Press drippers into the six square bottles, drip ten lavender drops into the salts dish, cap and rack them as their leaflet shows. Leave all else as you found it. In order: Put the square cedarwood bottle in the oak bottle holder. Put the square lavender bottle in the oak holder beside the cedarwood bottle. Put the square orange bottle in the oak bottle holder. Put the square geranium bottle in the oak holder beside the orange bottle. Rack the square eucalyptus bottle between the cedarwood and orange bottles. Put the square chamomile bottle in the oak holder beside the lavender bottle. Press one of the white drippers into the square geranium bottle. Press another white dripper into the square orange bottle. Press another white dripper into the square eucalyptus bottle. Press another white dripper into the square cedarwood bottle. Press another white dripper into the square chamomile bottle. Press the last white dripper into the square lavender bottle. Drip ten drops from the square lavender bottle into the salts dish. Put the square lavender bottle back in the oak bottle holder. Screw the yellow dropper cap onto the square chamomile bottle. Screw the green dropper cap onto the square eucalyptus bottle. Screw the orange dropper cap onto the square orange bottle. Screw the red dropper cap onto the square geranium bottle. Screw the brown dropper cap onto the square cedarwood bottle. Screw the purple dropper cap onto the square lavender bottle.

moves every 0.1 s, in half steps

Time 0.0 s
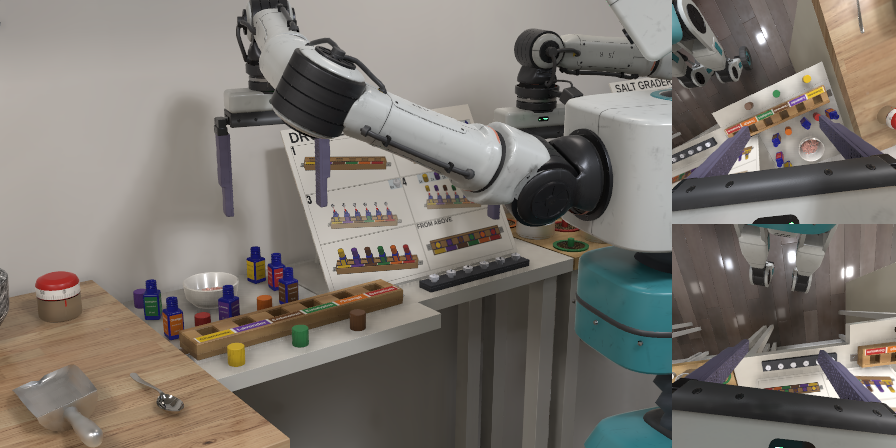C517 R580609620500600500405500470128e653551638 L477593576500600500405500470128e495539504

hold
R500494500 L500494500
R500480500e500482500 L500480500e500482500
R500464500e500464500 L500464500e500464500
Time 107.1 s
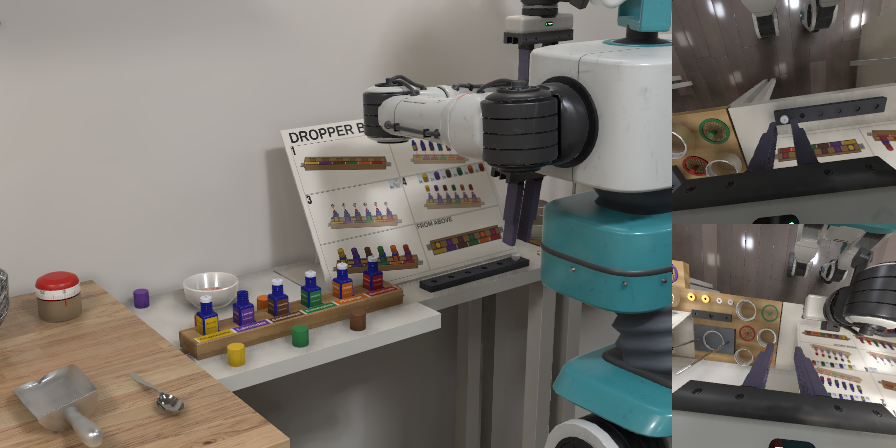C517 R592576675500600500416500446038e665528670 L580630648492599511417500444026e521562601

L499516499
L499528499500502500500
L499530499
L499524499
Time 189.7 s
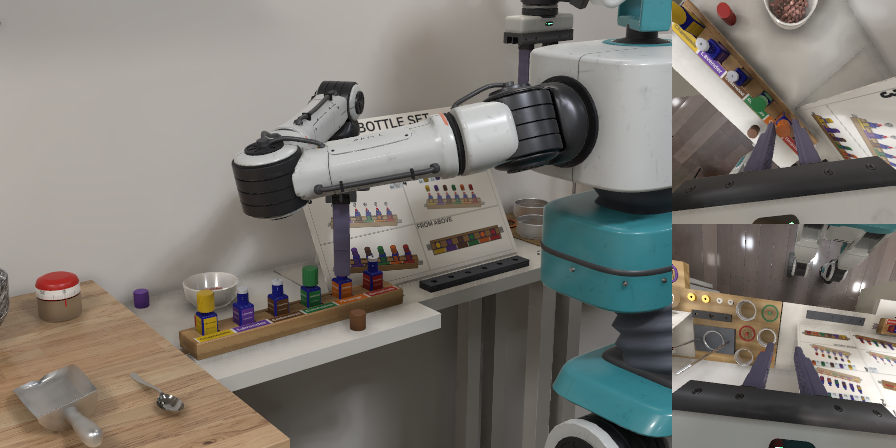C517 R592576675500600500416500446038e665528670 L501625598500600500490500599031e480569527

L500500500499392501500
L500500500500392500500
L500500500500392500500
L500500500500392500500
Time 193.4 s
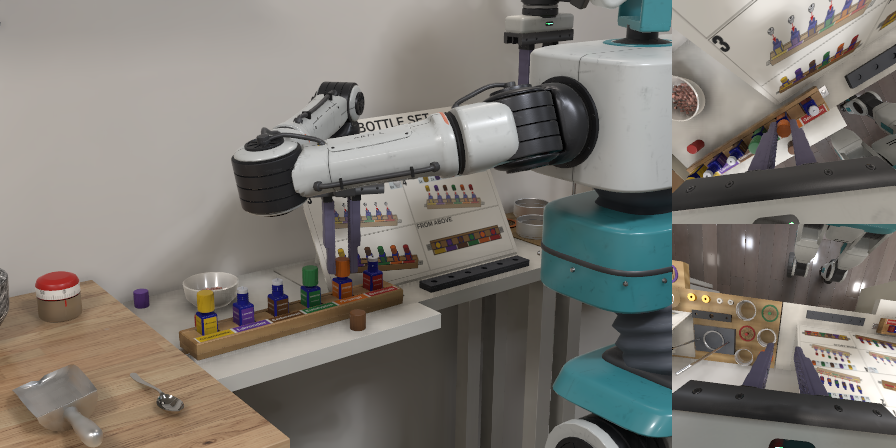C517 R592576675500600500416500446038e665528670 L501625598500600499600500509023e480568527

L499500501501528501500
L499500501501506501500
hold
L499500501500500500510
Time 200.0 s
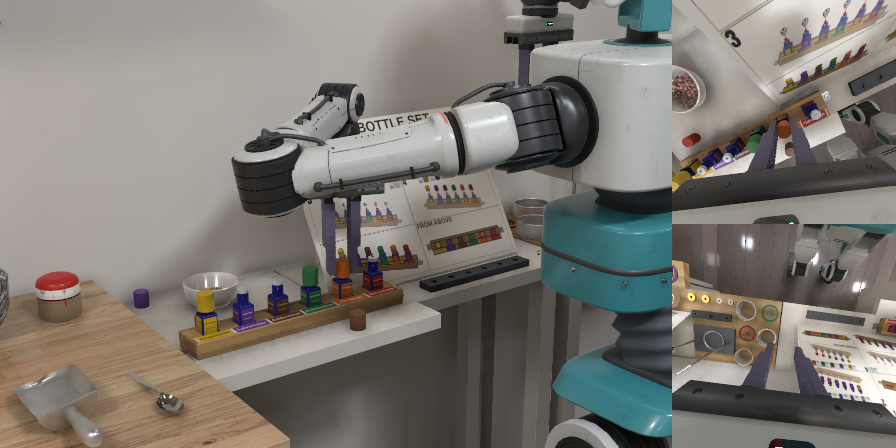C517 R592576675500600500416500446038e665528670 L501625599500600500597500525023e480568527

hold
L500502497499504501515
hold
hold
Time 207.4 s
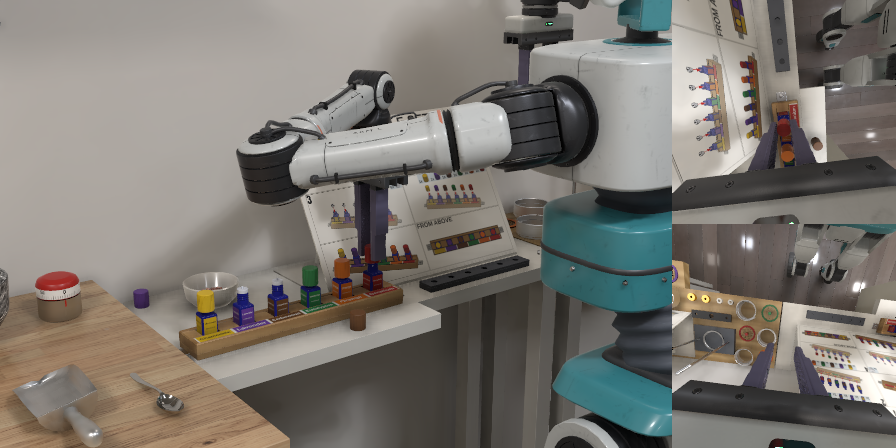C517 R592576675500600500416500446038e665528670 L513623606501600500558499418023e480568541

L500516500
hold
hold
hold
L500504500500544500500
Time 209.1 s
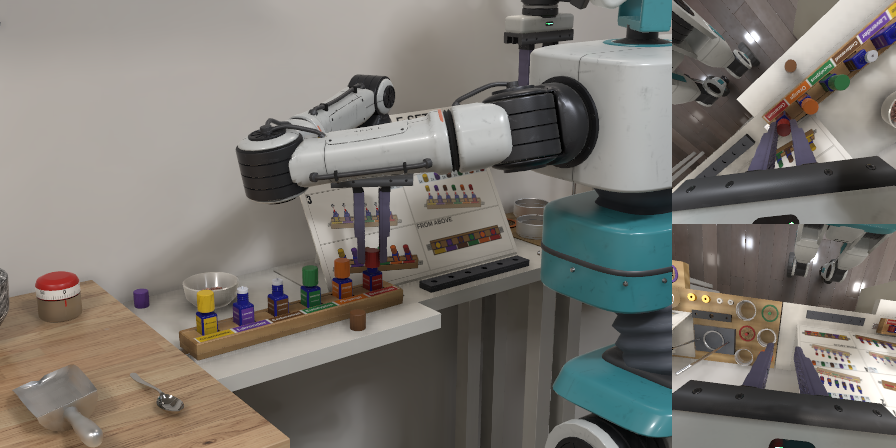C517 R592576675500600500416500446038e665528670 L514624607501600501400501508023e480567540

L499504499499604501500
L497504497499604501500
L497504497499602501500
L497504497499602501500
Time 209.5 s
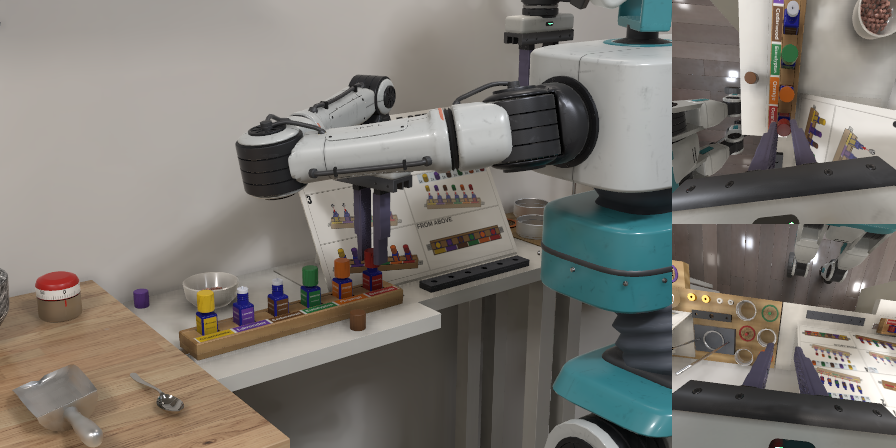C517 R592576675500600500416500446038e665528670 L514624607501600500435500576023e480566540

L497504497500604503500
L497504497500604503500
L496504499499602501500
L497504500499602501500e499492501
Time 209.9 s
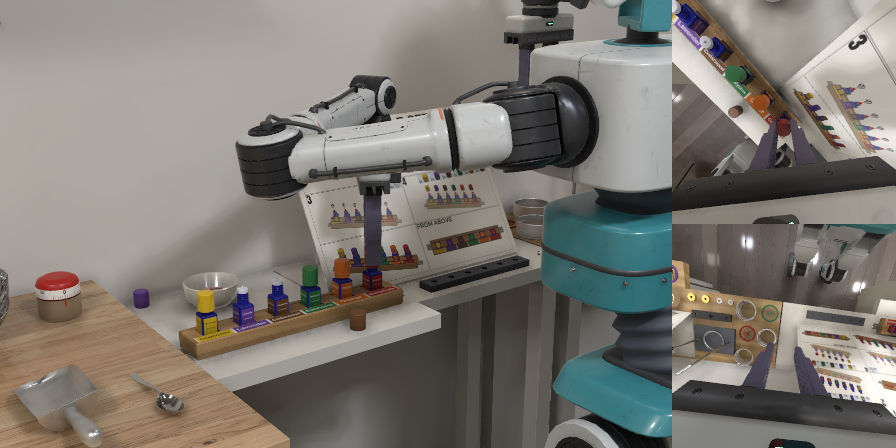C517 R592576675500600500416500446038e665528670 L514624606500600501497499600023e480566540

L497504500499604501500
L497504500501604501500
L497504500501602501500
L497504500501602501500
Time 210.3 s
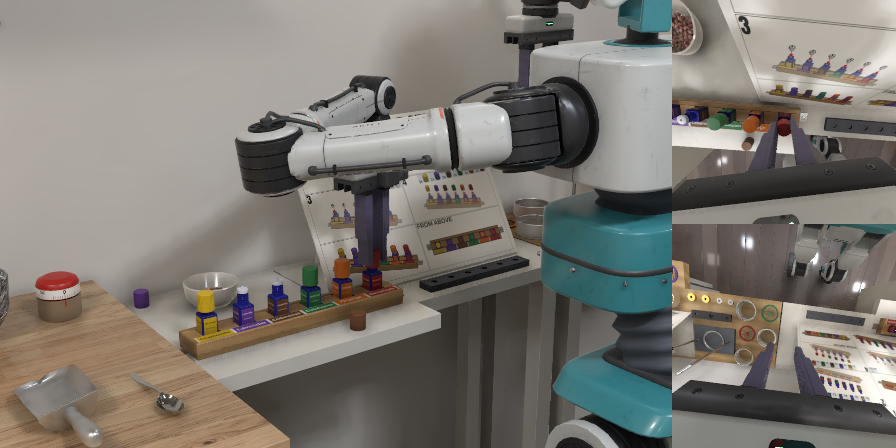C517 R592576675500600500416500446038e665528670 L514624606500600500575500566023e479565540

L497504500500604500500
L497504500500604500500
L499504501501596501500e500494500
L499504501501560501500
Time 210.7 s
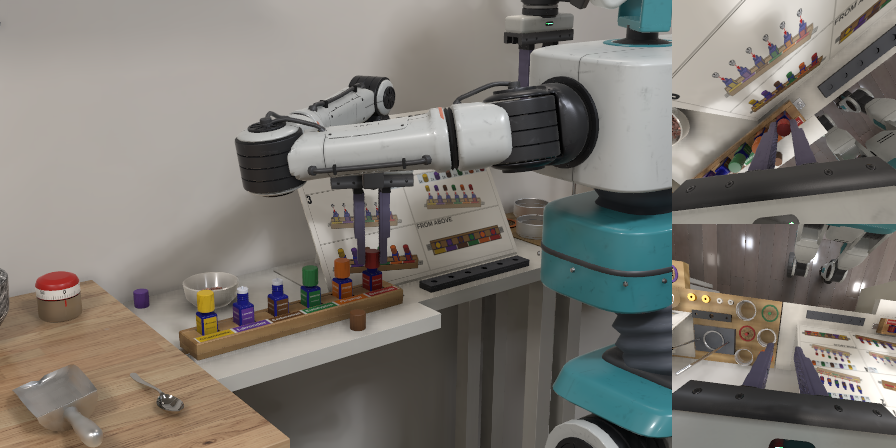C517 R592576675500600500416500446038e665528670 L514624606501600500600499505023e479565540

hold
L499504501500504500500
hold
hold
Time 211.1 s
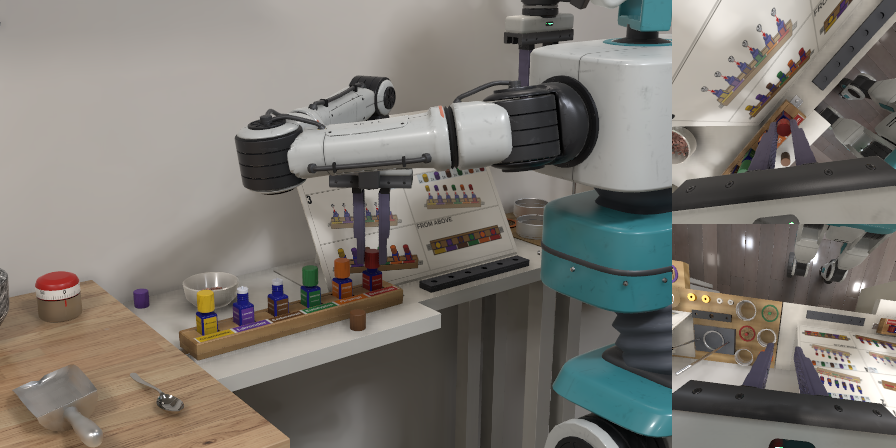C517 R592576675500600500416500446038e665528670 L514624606500600500599500487023e479564540

L500500500
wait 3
L499500501500500500510
L499500501500500500508
hold
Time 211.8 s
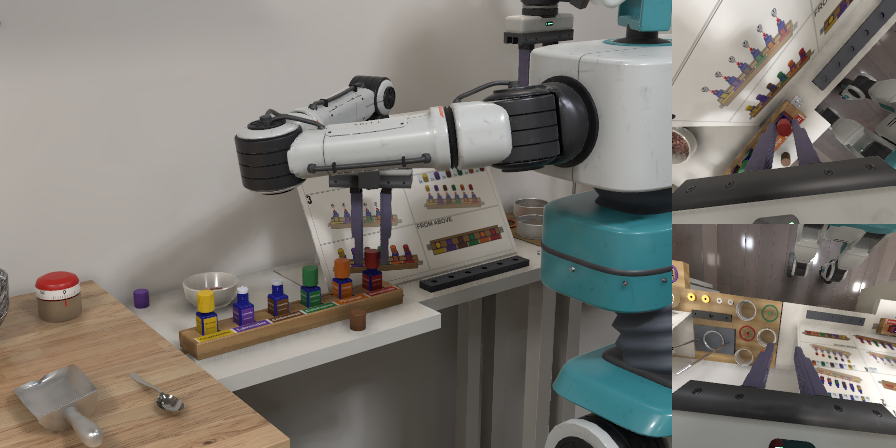C517 R592576675500600500416500446038e665528670 L514624606500600500599500487033e479564540

hold
L501500499500496500500
L501502499500462500500
L500504500500420500500
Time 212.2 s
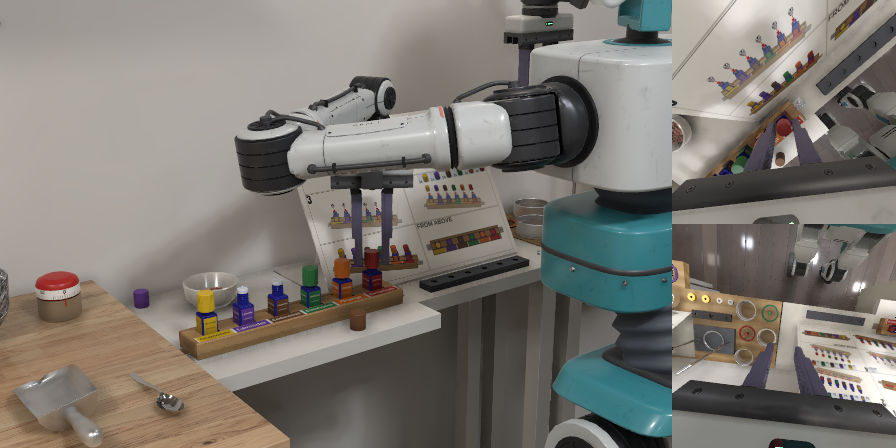C517 R592576675500600500416500446038e665528670 L514624606500600500600500499031e479565540

L499502501500398500500
L500500500500392500500
L500500500500392500500
L500500500500392500500e501500504
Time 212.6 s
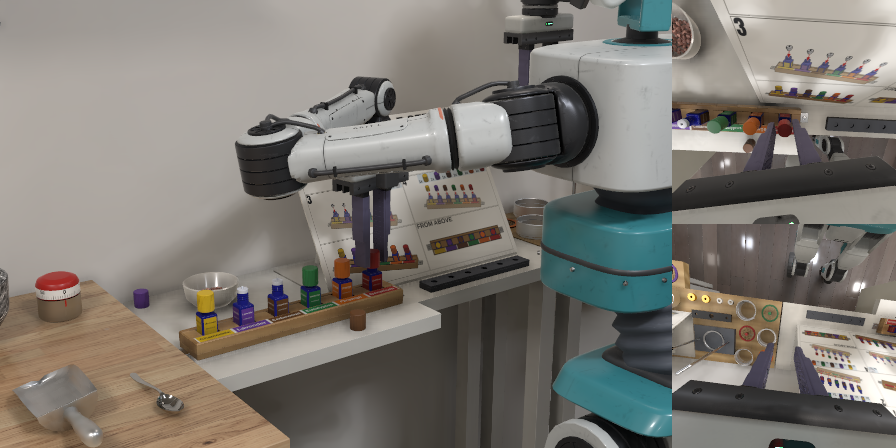C517 R592576675500600500416500446038e665528670 L513624606500600500563500578031e479566540

L500500500500392500500
L500500500500392500500
L500500500500392500500
L500500500500392500500e501500504
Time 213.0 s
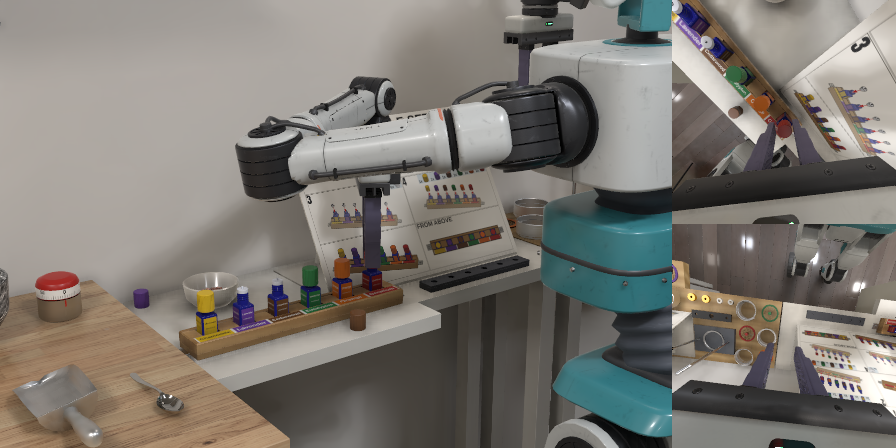C517 R592576675500600500416500446038e665528670 L513624606500600500496500600031e480567540

L500500500500392500500
L500500500500392500500
L501502499499394499500
L500500500500394500500e499496499
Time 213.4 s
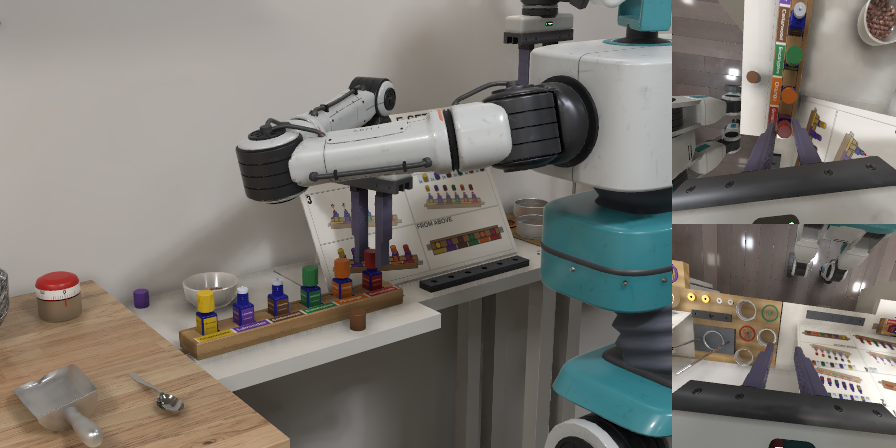C517 R592576675500600500416500446038e665528670 L514625606500600500418500557031e480567540

L500500500500392500500
L500500500500392500500
L500500500500392500500
L500500500500394500500
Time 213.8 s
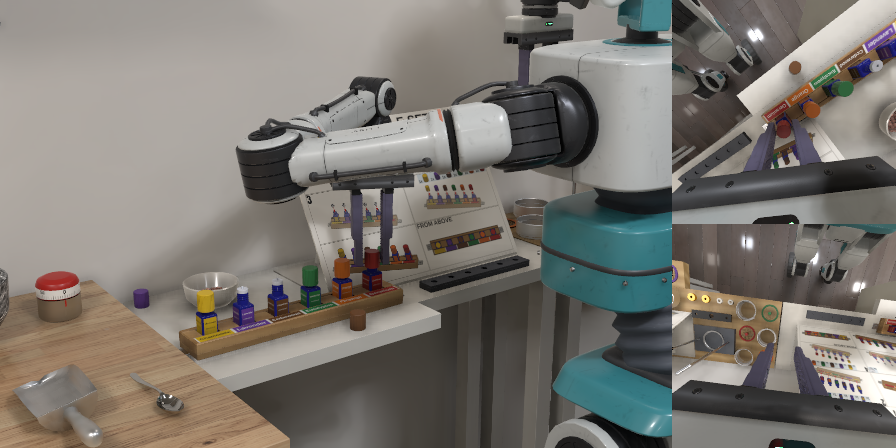C517 R592576675500600500416500446038e665528670 L513624606500600500401500489031e480568540

L500500500500428500500
hold
L500500500500496500500
hold
L500500500500500500469
hold
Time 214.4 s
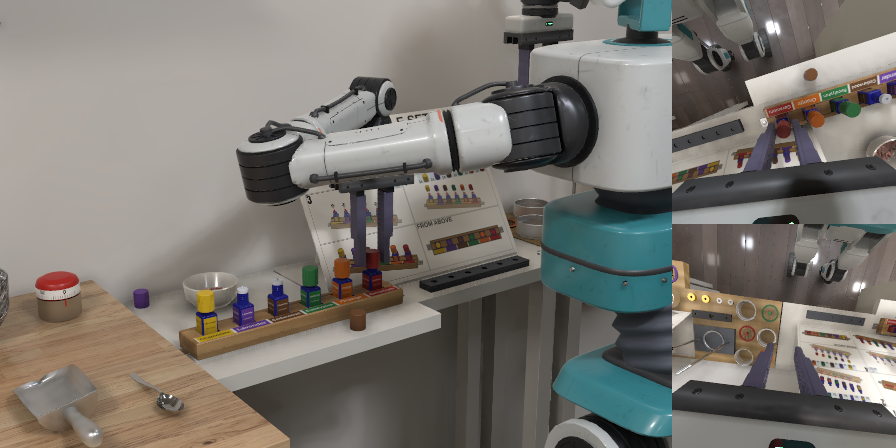C517 R592576675500600500416500446038e665528670 L514624606500600500409500458031e480568540

hold
hold
L500500500
hold
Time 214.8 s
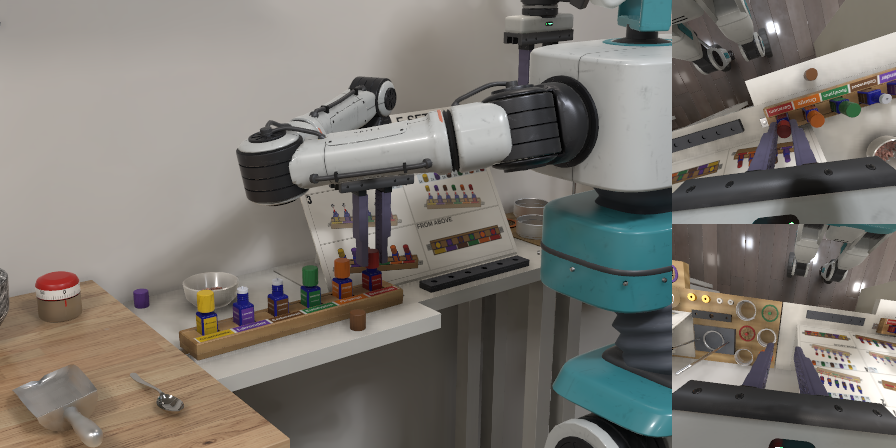C517 R592576675500600500416500446038e665528670 L514624606500600500409500458023e480568540

L500500500500504500500
L500500500500538500500
L500500500500580500500
L500500500500602500500e499492499
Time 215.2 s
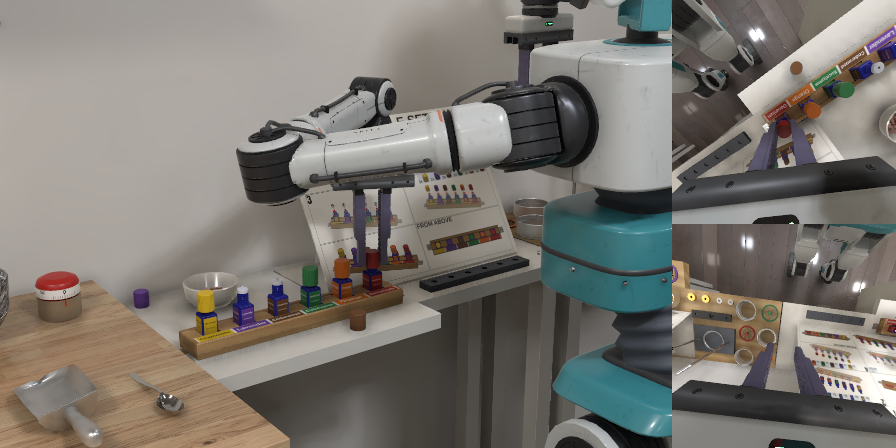C517 R592576675500600500416500446038e665528670 L514624606500600500400500497023e480568540

L500500500500608500500
L500500500500608500500
L500500500500608500500
L500500500500608500500
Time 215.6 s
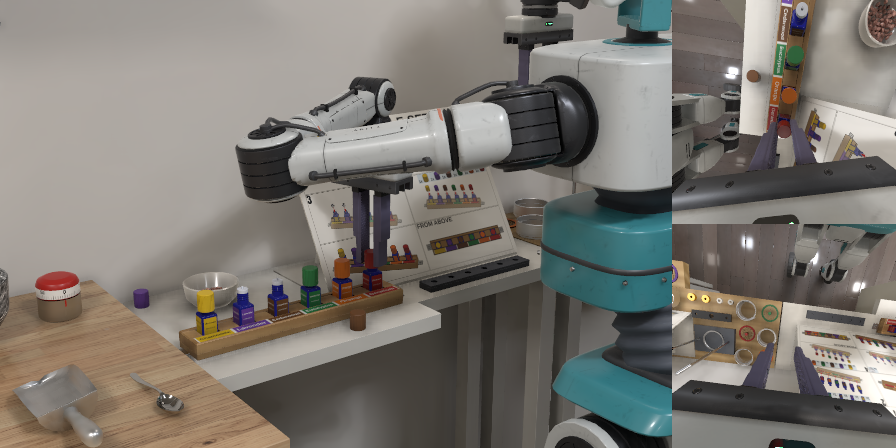C517 R592576675500600500416500446038e665528670 L513625606500600500423500564023e480567540

L501500499500608500500
L501500499500608500500e499492499
L501502499497608500500
L501502499497608500500
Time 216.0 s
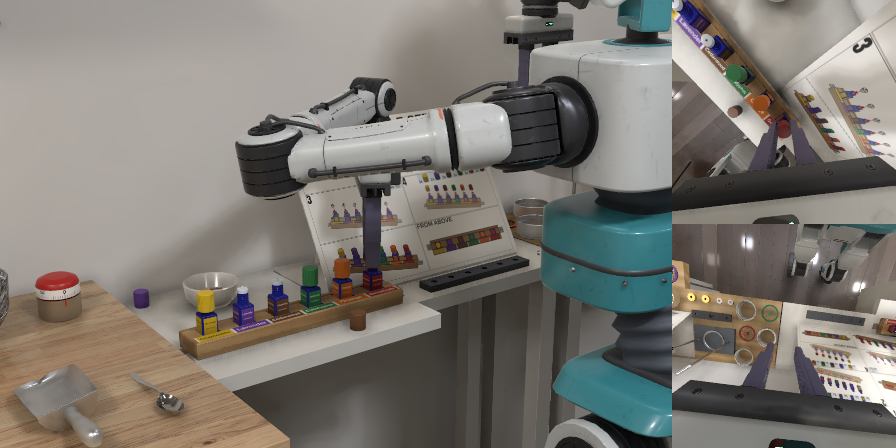C517 R592577675500600500416500446038e665528670 L514625607500600500505500600023e479566540

L500500497500608500500
L500500497500608500500
L500500497497608500500
L499502499497608500500e499492501
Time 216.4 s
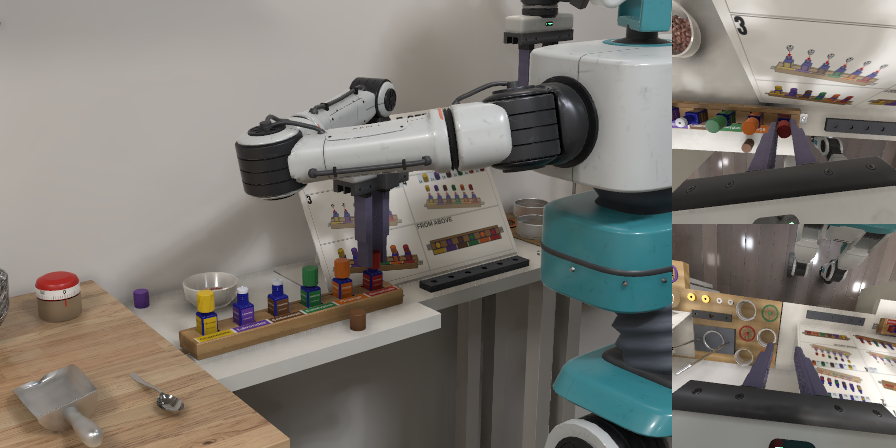C517 R592576675500600500416500446038e665528670 L514625607500600500577500564023e479566540

L499502499499608501500
L497500497499608501500
L497500497499606501500
L497500497499570501500
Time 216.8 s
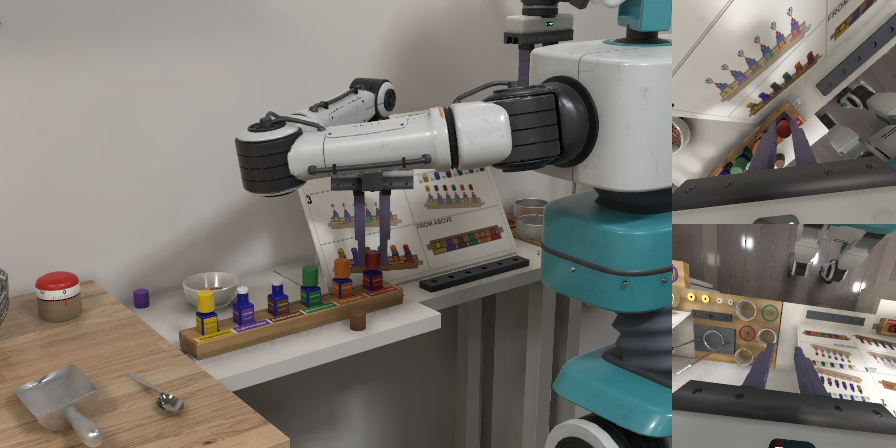C517 R592577675500600500416500446038e665528670 L514625607501600500600499492023e479565540

L497500497499526501500
hold
L497500497499500501500
hold
L497500497499498501510
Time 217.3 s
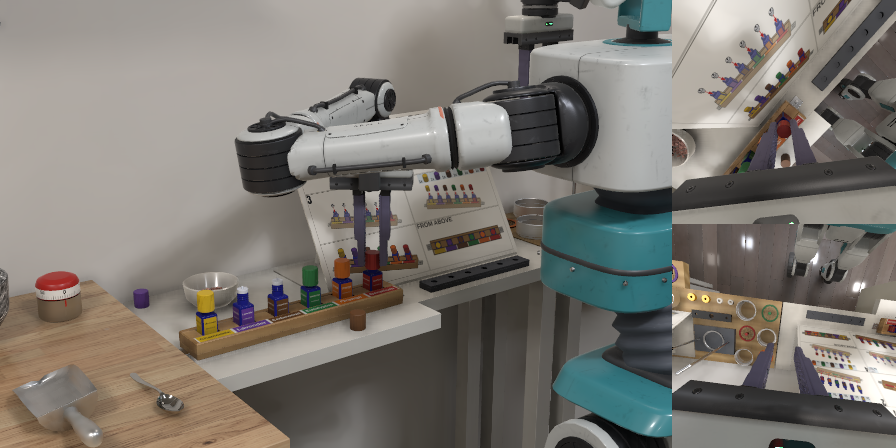C517 R592577675500600500416500446038e665528670 L514625606501600501599499486023e479565540

L497500497499498501508
hold
hold
L499500501499496501500
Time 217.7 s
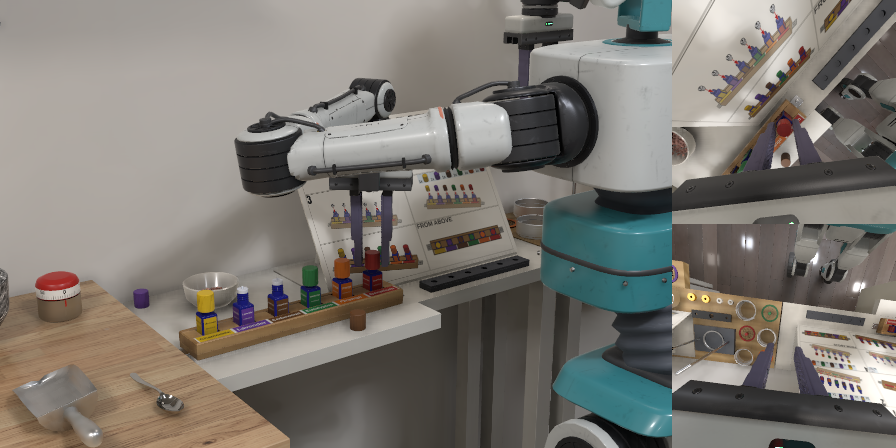C517 R592576675500600500416500446038e665528670 L514625606500600500599500487031e479565539

L499500501500464500500
L500500500500424500500
L500500500500404500500e500500500
L500500500500398500500
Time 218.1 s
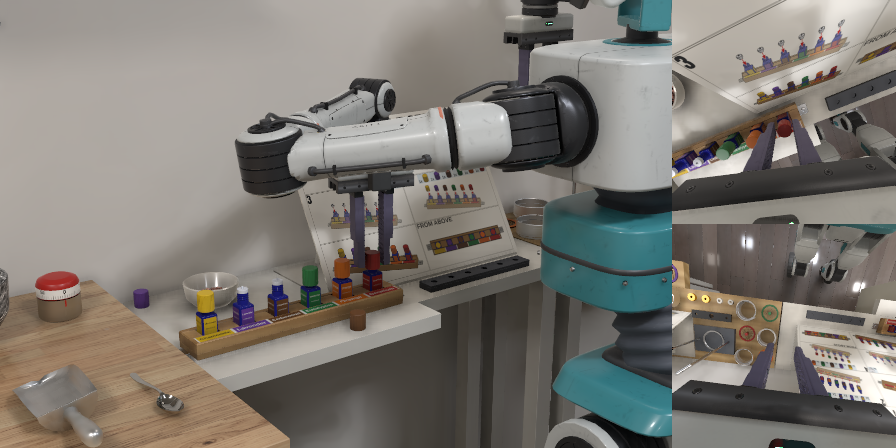C517 R592576675500600500416500446038e665528670 L513625606500600500591500542031e479566540

L500500500500398500500
L500500500500398500500
L500500500500398500500e501500504
L501500501500398500500
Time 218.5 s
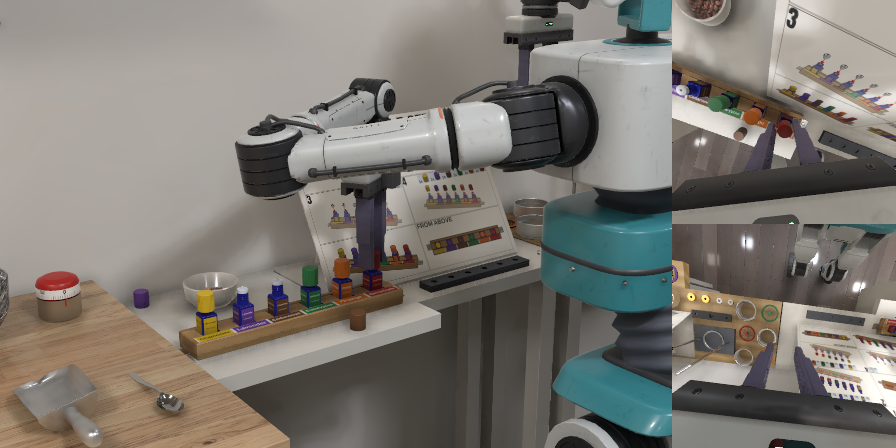C517 R592577675500600500416500446038e665528670 L513625606500600500535500594031e479566540

L501500501500398500500
L500500500500398500500
L500500500500398500500e500500500
L500500500500398500500
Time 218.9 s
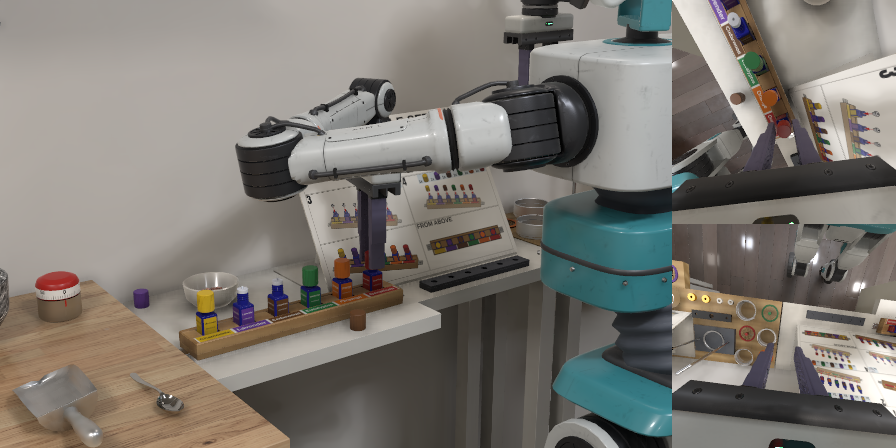C517 R592576675500600500416500446038e665528670 L514625606500600500459500591031e480567540

L500500500500398500500
L500500500500398500500
L500500500500398500500
L500500500500398500500e499496499
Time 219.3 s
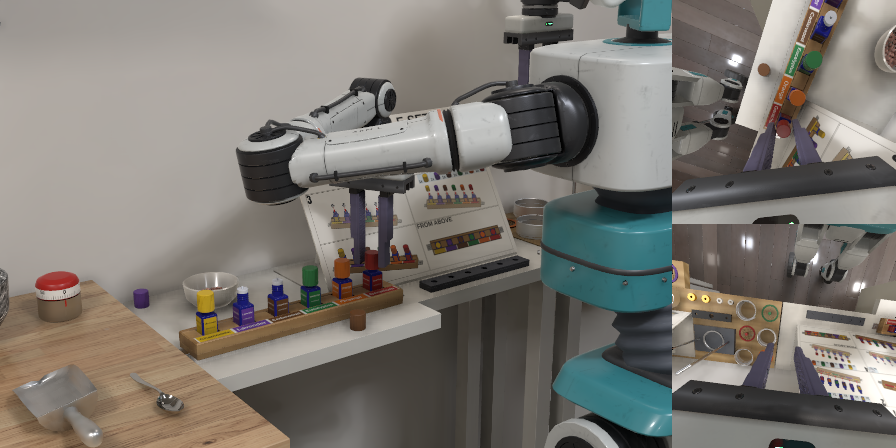C517 R592576675500600500416500446038e665528670 L514625606500600500410500544031e480568540

L500500500500398500500
L500500500500398500500
L500500500499398499500
L500500500499400499500
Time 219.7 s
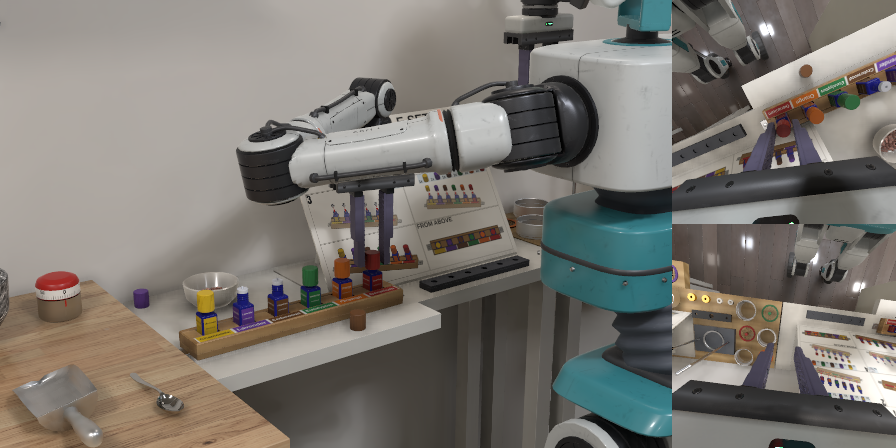C517 R592576675500600500416500446038e665528670 L514625606500600500408500460031e480568540

L500500500500432500500
L500500500500474500500
hold
L500500500500500500500
hold
L500500500500500500469
hold
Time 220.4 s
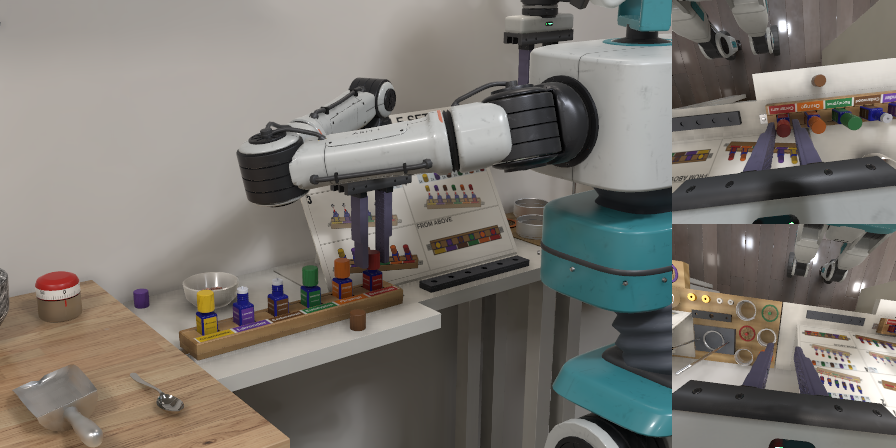C517 R592576675500600500416500446038e665528670 L514625606500600500419500441031e480569540

hold
hold
hold
hold
L500500500500504500500
